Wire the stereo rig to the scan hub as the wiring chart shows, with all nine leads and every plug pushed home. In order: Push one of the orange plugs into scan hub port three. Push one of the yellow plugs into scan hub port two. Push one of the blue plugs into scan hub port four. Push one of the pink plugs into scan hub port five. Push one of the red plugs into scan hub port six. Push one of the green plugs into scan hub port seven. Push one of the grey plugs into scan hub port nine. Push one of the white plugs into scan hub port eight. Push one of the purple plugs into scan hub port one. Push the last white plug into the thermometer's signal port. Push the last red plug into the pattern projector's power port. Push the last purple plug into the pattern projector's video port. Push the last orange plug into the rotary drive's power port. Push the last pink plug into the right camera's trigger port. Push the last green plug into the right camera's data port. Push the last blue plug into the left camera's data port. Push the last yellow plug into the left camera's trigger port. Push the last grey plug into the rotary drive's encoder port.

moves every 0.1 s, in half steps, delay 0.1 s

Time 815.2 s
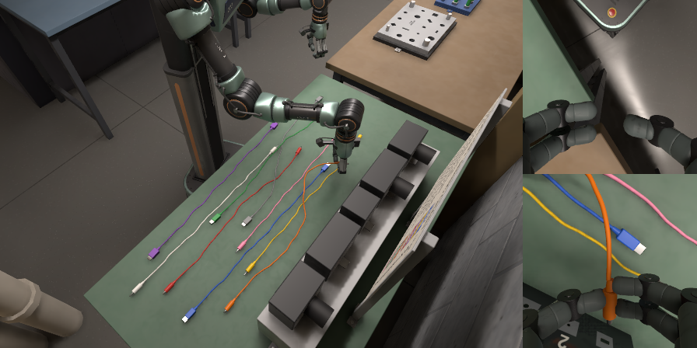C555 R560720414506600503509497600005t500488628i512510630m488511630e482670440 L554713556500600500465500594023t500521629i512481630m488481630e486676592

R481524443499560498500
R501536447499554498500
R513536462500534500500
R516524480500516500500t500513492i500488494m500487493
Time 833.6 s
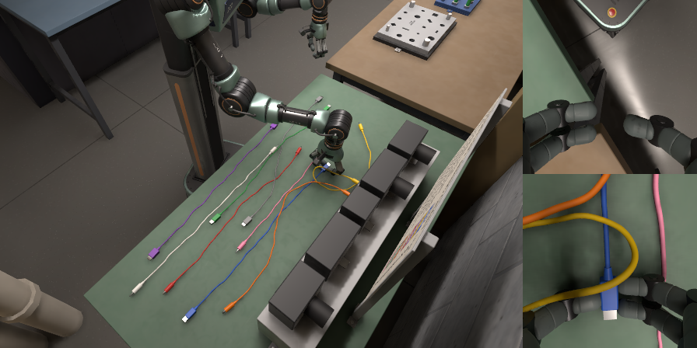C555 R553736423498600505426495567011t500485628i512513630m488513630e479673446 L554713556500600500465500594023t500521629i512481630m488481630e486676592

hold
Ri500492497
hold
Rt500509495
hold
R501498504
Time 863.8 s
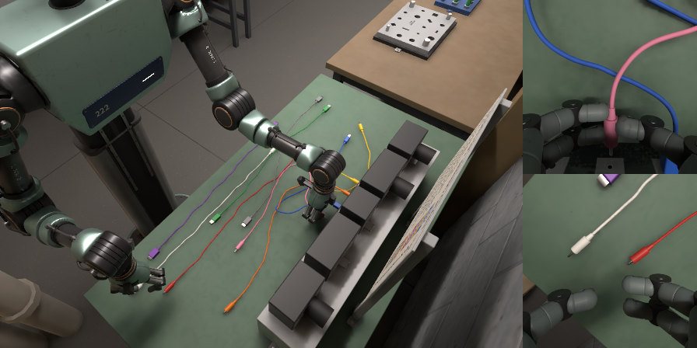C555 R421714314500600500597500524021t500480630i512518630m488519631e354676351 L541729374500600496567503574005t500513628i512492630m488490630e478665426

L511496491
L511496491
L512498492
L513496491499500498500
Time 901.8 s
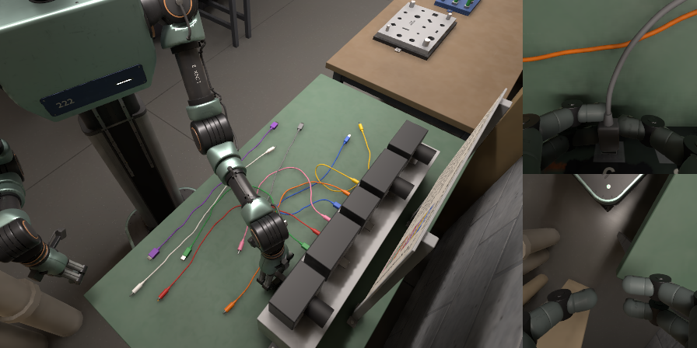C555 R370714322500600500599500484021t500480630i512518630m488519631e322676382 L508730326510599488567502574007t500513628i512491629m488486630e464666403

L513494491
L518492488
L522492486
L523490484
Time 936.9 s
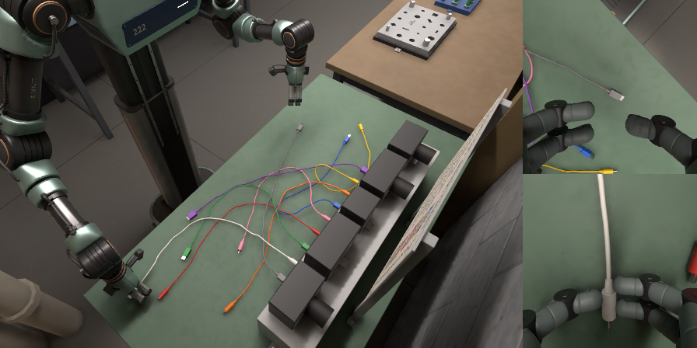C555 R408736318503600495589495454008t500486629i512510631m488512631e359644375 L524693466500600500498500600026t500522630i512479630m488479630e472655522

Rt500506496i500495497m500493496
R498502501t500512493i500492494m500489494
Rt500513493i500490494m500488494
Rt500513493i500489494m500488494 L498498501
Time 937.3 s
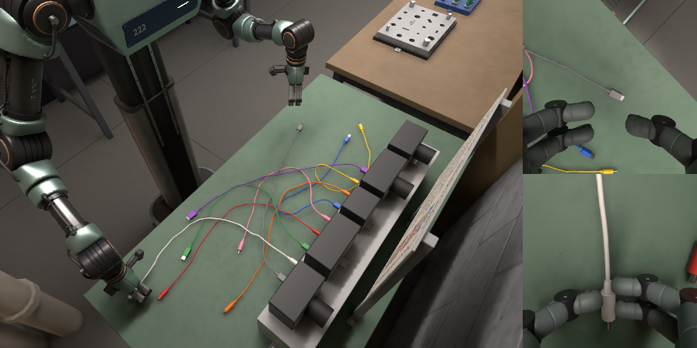C555 R408736318503600495589495454006t500487628i512509630m488510630e359644375 L524693466500600500498500600026t500522630i512479630m488479630e472655522

hold
hold
Rt500513493i500489494m500487493
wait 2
R498486501500498500500
R503468501500494500500
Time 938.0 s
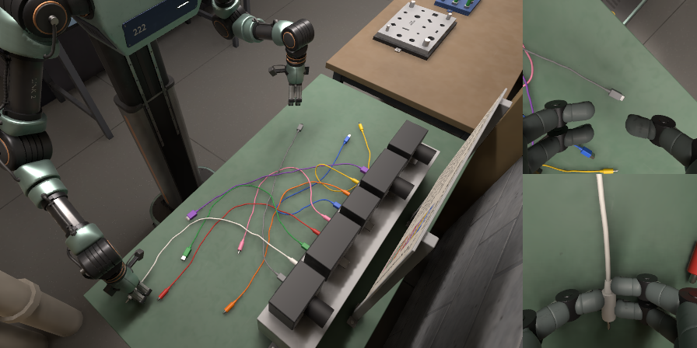C555 R408736318503600495589495455005t500487628i512508630m488510630e359644375 L524693466500600500498500600026t500522630i512479630m488479630e472655522

R519444504500482500500
R539426508501468502500
R563422511501456502500
R581430513500448500500
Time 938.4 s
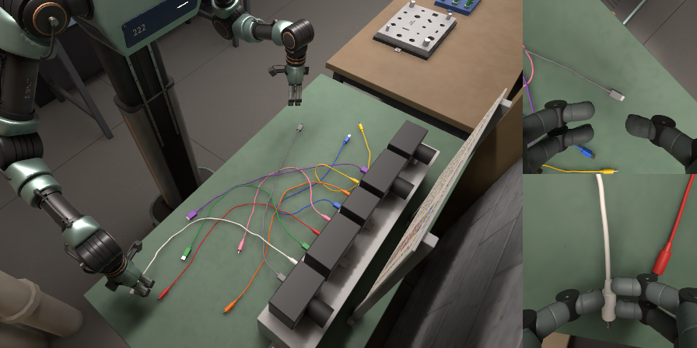C555 R414723318503600496596495471005t500487628i512508630m488510630e356641373 L524693466500600500498500600026t500522630i512479630m488479630e472655522

R591436514500444500500
R590438512499446503500
R590438512499446503500
R591438514500444500500
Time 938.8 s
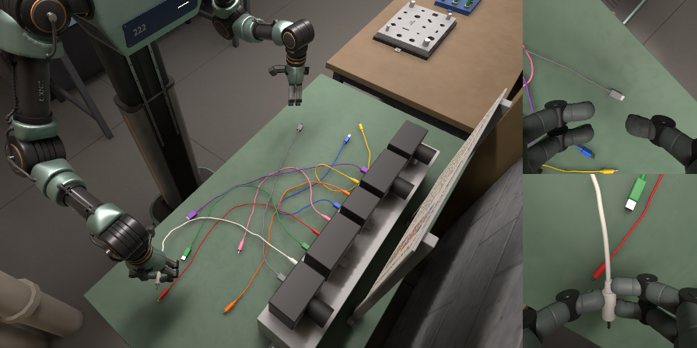C555 R434709321504600497599496513005t500487628i512508630m488510630e367646372 L524693466500600500498500600026t500522630i512479630m488479630e471655522

R591438514500446500500
R589440515498450501500
R589440515498458501500
R578448513498470501500
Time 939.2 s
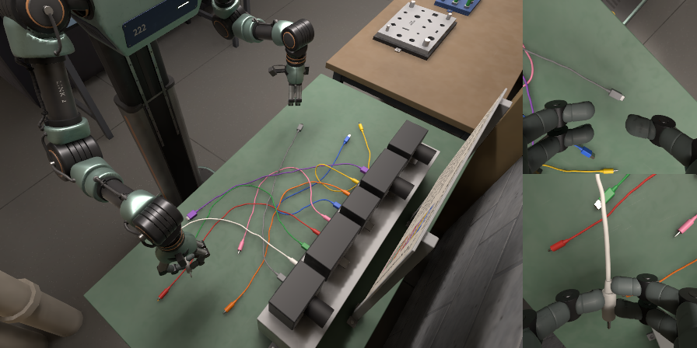C555 R454696323505600498586497550005t500487628i512508630m488510630e388651373 L524693466500600500498500600026t500522630i512479630m488479630e471655522

R556460508500484500500
R535474506500494500500
R514488503
hold
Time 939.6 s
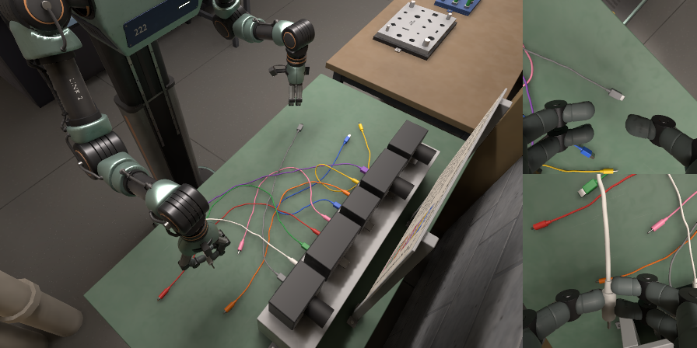C555 R465689325504600499580498559005t500487628i512508630m488510630e403651374 L525693466500600500498500600026t500522630i512479630m488479630e471655522

hold
hold
hold
B500501501
B501508507
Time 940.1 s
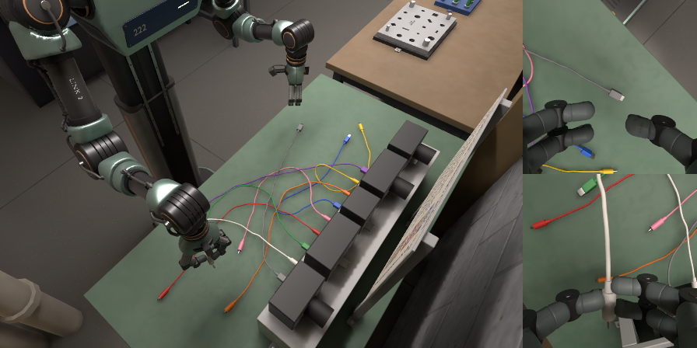C555 R466689325504600499581497559005t500487628i512508630m488510630e404651374 L524693466500600500498500600026t500522630i512479630m488479630e471655522

B503521519
B504536533
B505547543
B506554550
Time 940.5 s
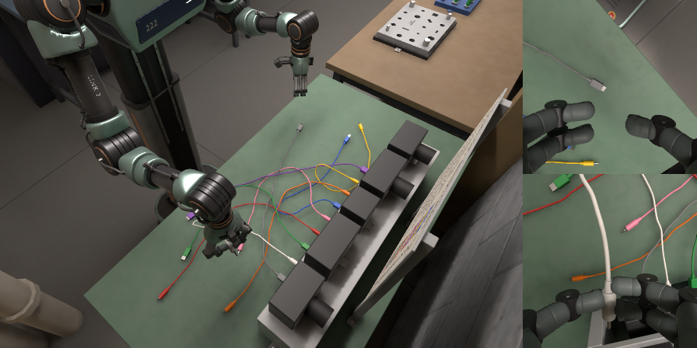C555 R482689335505600500576497565005t500487628i512508630m488510630e415651380 L531692481501600501491499600026t500522630i512479630m488479630e474655531

B506557552
B506556551
B505550546
B504539537
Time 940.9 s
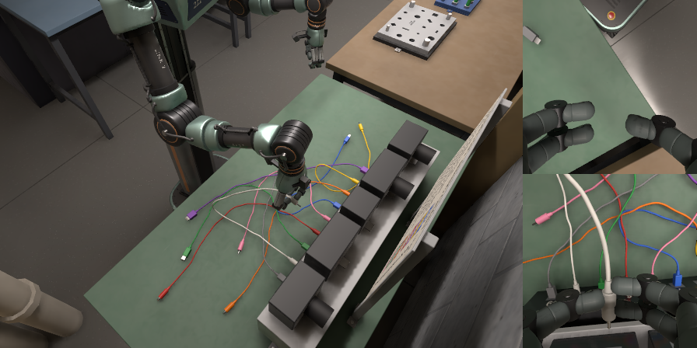C555 R520688367504600499565498576005t500487628i512508630m488510630e445651399 L545693518500600500476500597026t500522630i512479630m488479630e480655558

B503527526
B502512512
hold
hold
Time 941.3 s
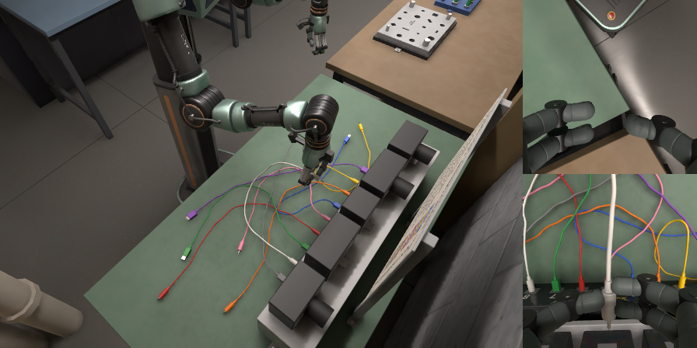C555 R533688382504600499560498580005t500488628i512508630m488510630e459651410 L548693534500600499469501595026t500522630i512479630m488479630e481655571

hold
hold
hold
hold
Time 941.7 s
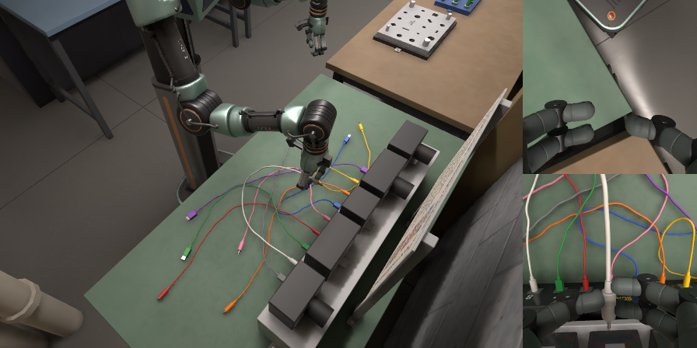C555 R532689380505600500560497580005t500488628i512508630m488510630e458651410 L548693532500600500470500595026t500522630i512479630m488479630e481655571

hold
hold
R496500498
R497498499
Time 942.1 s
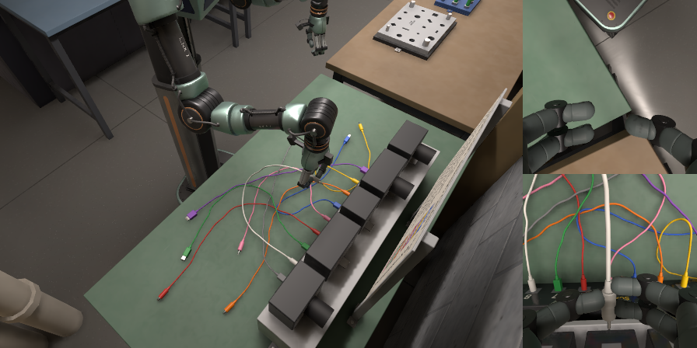C555 R532689380505600500560497580005t500488628i512508630m488510630e459651410 L548693533500600500470500595026t500522630i512479630m488479630e481655571

hold
R503498501
R511500495
R523506484
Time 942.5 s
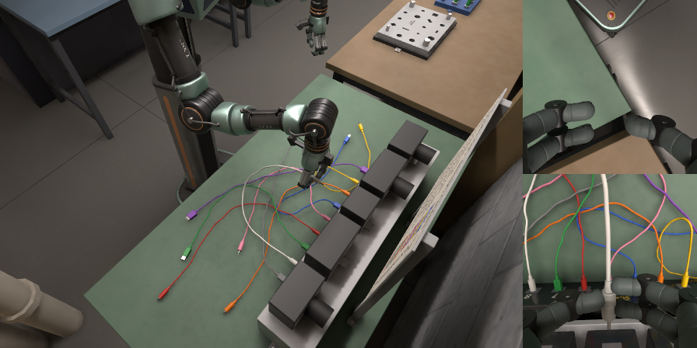C555 R533689380505600500560497580005t500488628i512508630m488510630e459651410 L548693533500600500470500595026t500522630i512479630m488479630e481655571

R539522472
R545534467
R535530474
R522520483499498498500
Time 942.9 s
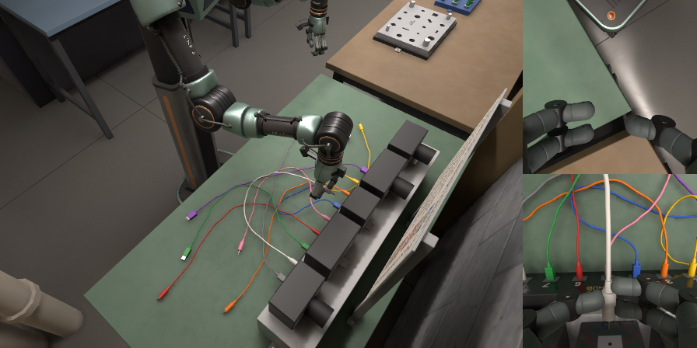C555 R542694374504600500560497580005t500488628i512508630m488510630e467647408 L548693532500600500470500595026t500522630i512479630m488479630e481655571

R507508493
hold
hold
R498498501
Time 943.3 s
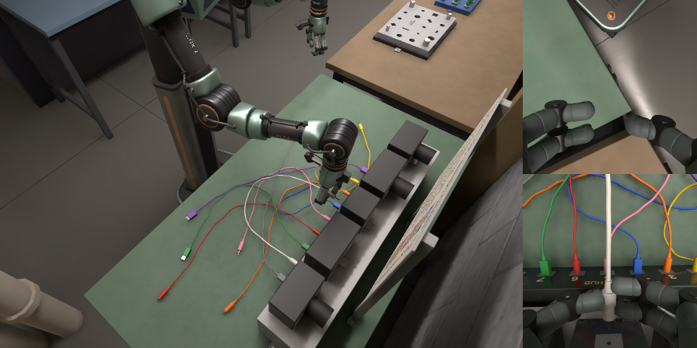C555 R544696372505600500559497580005t500488628i512508630m488510630e470646407 L548693533500600500470500595026t500522630i512479630m488479630e481655571

R500498500
R502498499
R506496494
R508496490500498500500
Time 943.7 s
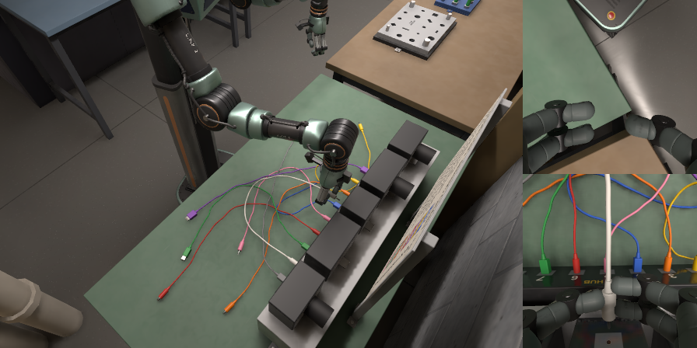C555 R544696372505600500559497580005t500488628i512508630m488510630e470645407 L548693533500600500470500595026t500522630i512479630m488479630e481655571

R511496488
R512498489
R511498491
R509498492
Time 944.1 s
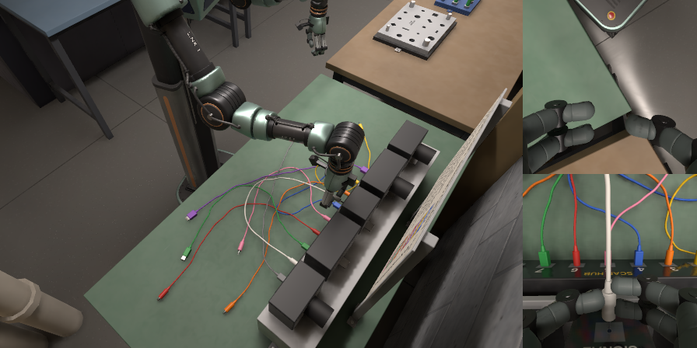C555 R547696369505600500559497581005t500488628i512508630m488510630e473643406 L548693533500600500470500595026t500522630i512479630m488479630e481655571

R511496491
R512494489
R516494487
R516494487
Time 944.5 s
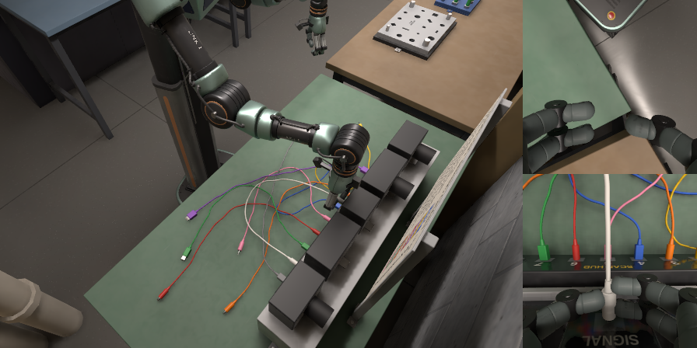C555 R549696368504600500559497581005t500488628i512508630m488510631e476641405 L548693533500600500470500595026t500522630i512479630m488479630e481655571

R519492482
R521492481
R519492482
hold
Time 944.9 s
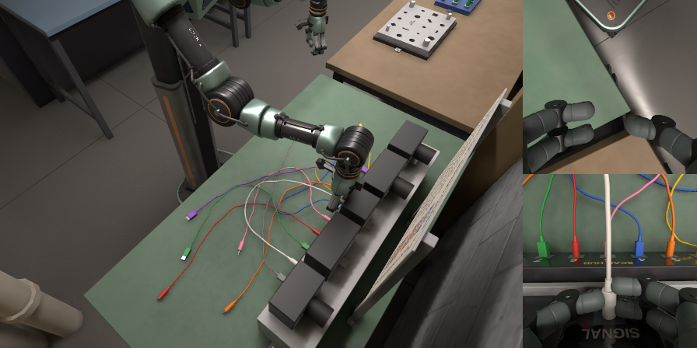C555 R550696367503600501559497581005t500488628i512509630m488510631e479639404 L548693533500600500470500595026t500522630i512479630m488479630e481655571

R512492489
R506494494t500513492i500487493m500486492
R502496496
R499498498
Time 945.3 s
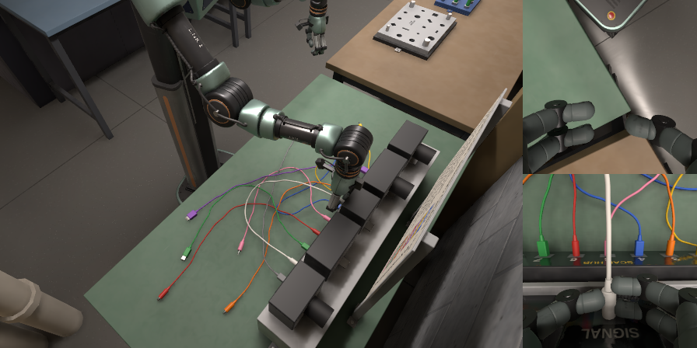C555 R550696367504600500559498581005t500488628i512508630m488510631e478639404 L548693533500600500470500595026t500522630i512479630m488479630e481655571

R500498500
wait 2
Rt500514492
R499498498t500512493i500490493m500489493
Rt500504497i500498497m500497497
R498496501t500496500i500506499m500505499
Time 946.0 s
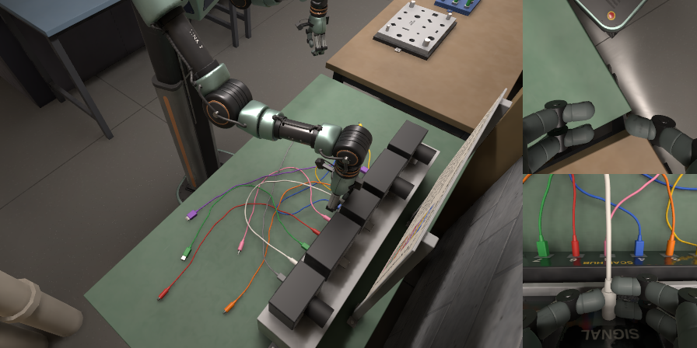C555 R550696367505600500559497581005t500488628i512509631m488510631e477640404 L548693533500600500470500595026t500522630i512479630m488479630e481655571

R497494502t500494502i500509500m500507500
R492484506t500494502i500509501m500507500
R482474512500502500500t500496501i500505501
R456464532500508500500t500499500m500502500
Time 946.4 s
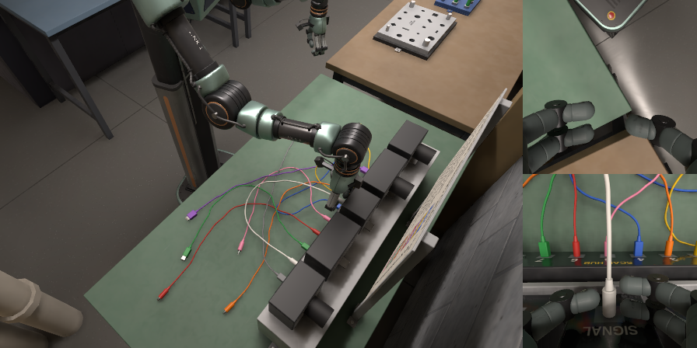C555 R549694367505600500559497581018t500482630i512517631m488517631e476641405 L548693532500600500470500595026t500522630i512479630m488479630e481655571

R425464543500516500500
R397488518500528500500m500499500
R384514484503538501500
R382530456503546501500
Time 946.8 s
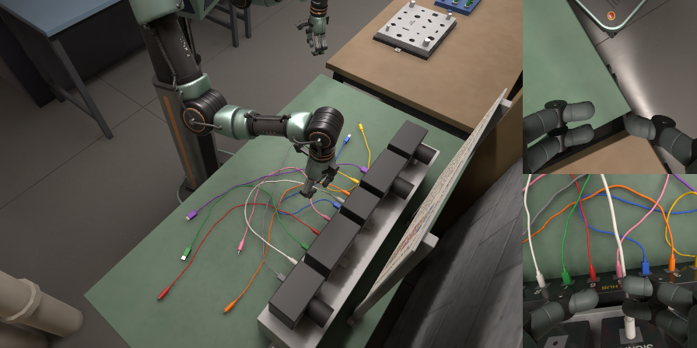C555 R532690372505600498571498570019t500481629i512518631m488518631e461648406 L548693533500600500470500595026t500522630i512479630m488479630e481655571

R387536443503552501500
R391538441503556501500
R395534443502556499500
R396534445502554499500
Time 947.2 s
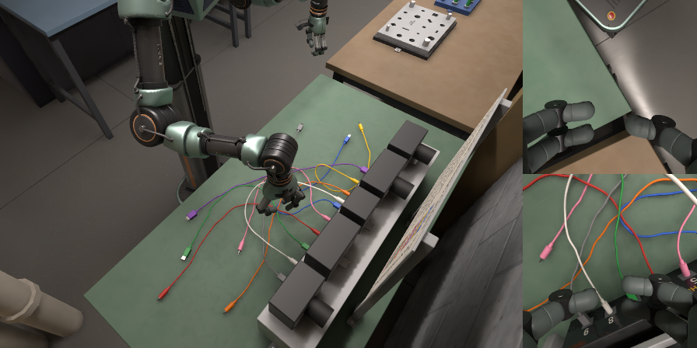C555 R507698360504600498593497537019t500481630i512518631m488517631e434645393 L548693532500600500470500595026t500522630i512479630m488479630e481655571

R393534444502554499500
R390536443500556500500
R392536442499556498500
R392536442499556498500
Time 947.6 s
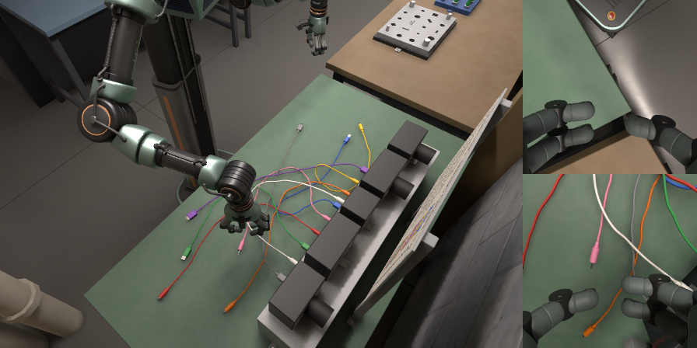C555 R484706347504600497600496495019t500481630i512518631m488517631e413630382 L548693532500600500470500595026t500522630i512479630m488479630e481655571

R396534445500554500500
R393534444500552500500
R389534442499552498500
R389534442499542498500
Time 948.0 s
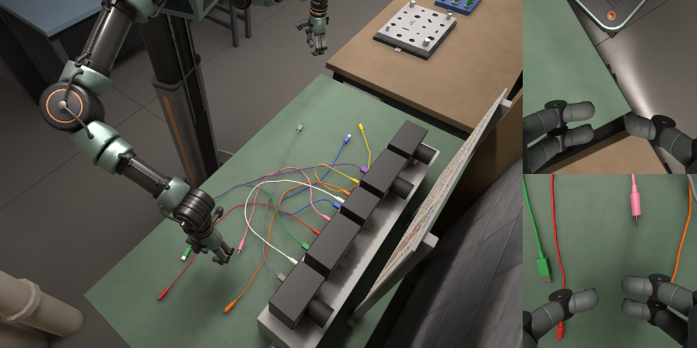C555 R460714335503600495590495456019t500481630i512518631m488517631e403616376 L548693532500600500470500595026t500522630i512479630m488479630e481655571

R388536440500532500500
R398534445500520500500
R410530455500512500500
R433520468
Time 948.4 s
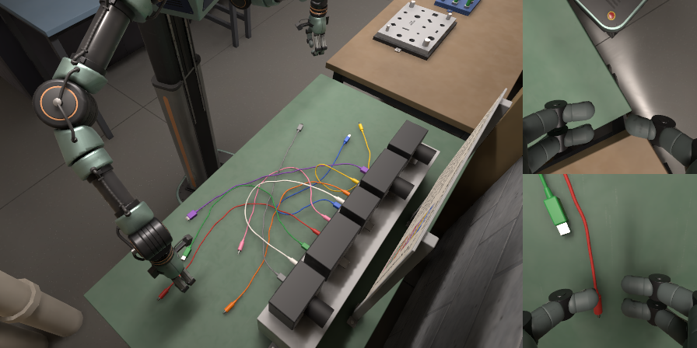C555 R437722322503600495578495437019t500481630i512518631m488517631e401614376 L548693532500600500470500595026t500522630i512479630m488479630e481655571

R459512482
R483504492
hold
hold
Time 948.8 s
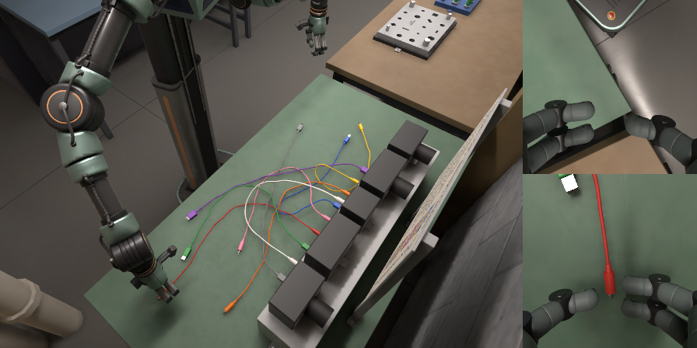C555 R429725318502600495577495436019t500481630i512518631m488517631e402617377 L548693532500600500470500595026t500522630i512479630m488479630e481655571

hold
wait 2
R499496503
hold
hold
